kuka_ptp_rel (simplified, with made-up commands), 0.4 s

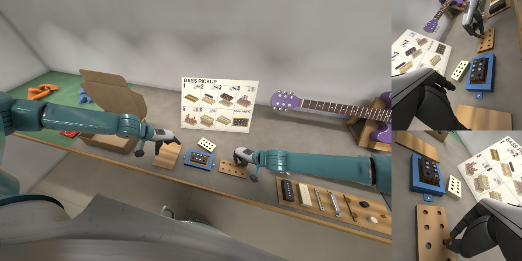R joints 80 34 -121 99 30 -27 60, 444 -99 862, 0 0 -100, 70 72 0, 0, tips 15 37 124, 16 56 125, 6 44 69. L joints 86 67 -119 119 48 -27 30, 393 233 934, 1 0 -100, -71 70 0, 68, tips 15 10 124, 15 -103 125, 6 -43 74. Torso joints 403. Base. Head 16 50. Camera 113 21 1455, 61 18 -77, 27 -96 0

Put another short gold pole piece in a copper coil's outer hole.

R: PTP_REL {A1 2.64, A2 -7.59, A3 2.51, A4 2.99, A5 2.84, A6 -8.60, A7 4.11}
R: SET_middle({middle_x 0.1, middle_y 0.2, middle_z -3.1})
L: PTP_REL {A1 0.07, A2 -0.01, A3 -0.02, A4 -0.01, A5 0.10, A6 -0.01, A7 -0.06}
L: GRIP(68.2)
